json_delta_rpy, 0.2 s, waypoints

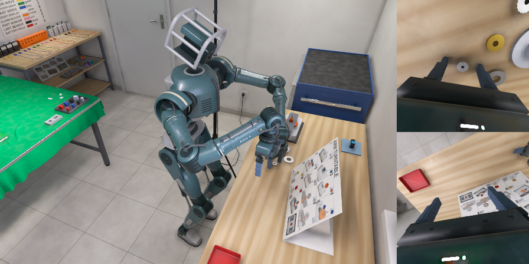R 487 -252 312, 0 0 -100, 0 100 0, 110. L 462 76 15, 0 1 -100, 41 91 0, 67. Base. Camera 669 -993 1037, -42 67 -61, 86 51 -3

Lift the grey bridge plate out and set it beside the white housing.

{"right": {"position": {"x": 0.1, "y": 0.1, "z": -0.7}}, "left": {"position": {"x": -0.1, "y": 10.5, "z": 25.5}, "rotation": {"roll": 0.2, "pitch": 0.0, "yaw": 0.3}}, "base": {"forward": -0.2, "left": -0.3, "turn_left": 0.0}}
